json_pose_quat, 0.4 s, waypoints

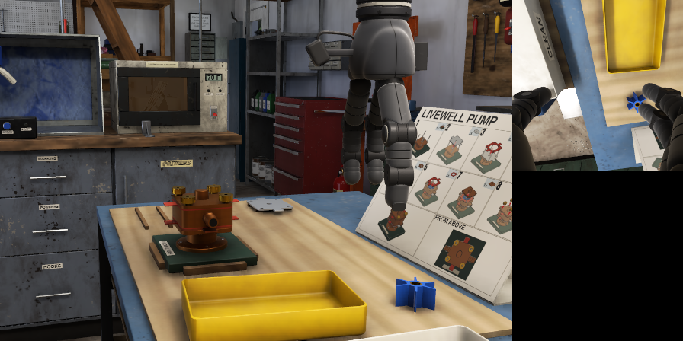R 596 -401 214, 0 -1 -100, 42 91 -1, 122, tips 0 -74 177, 15 70 178, -15 70 178. Base. Camera 152 -927 331, 47 87 -16, 88 -47 1
{"arm": {"position": [0.596, -0.401, 0.214], "rotation": [0.004, 0.217, 0.976, -0.006], "gripper": 0.122, "thumb": [0.000, -0.074, 0.177], "index": [0.015, 0.070, 0.178], "middle": [-0.015, 0.070, 0.178]}, "base": [0.000, 0.000, 0.000]}

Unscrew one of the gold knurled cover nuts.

{"arm": {"position": [0.588, -0.297, 0.224], "rotation": [0.000, 0.249, 0.968, -0.001], "gripper": 0.093, "thumb": [0.000, -0.063, 0.177], "index": [0.015, 0.050, 0.178], "middle": [-0.015, 0.050, 0.178]}}
